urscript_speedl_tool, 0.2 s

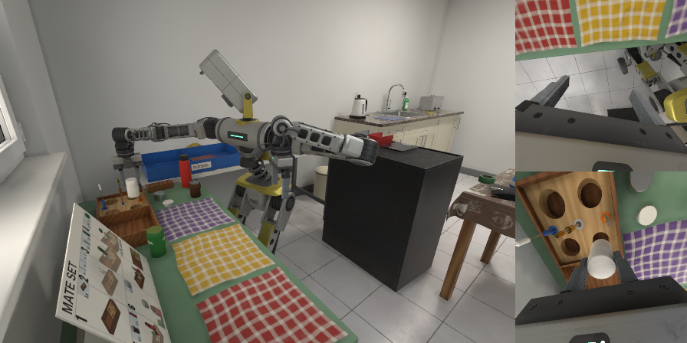R -557 425 1013, 0 100 0, 85 0 52, 46. L 72 350 776, 0 100 -1, -21 1 98, 110. Base. Camera 592, 0 35 94, 100 1 0

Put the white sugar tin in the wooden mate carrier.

speedl(in_tool([-0.002, 0.001, 0.120, 0.00, 0.00, 0.00]), a=5) # right
rq_move(155) # right
speedl(in_tool([0.000, 0.000, 0.000, 0.00, 0.00, 0.00]), a=5) # left
rq_move(0) # left
set_base([0.000, 0.000, 0.00])
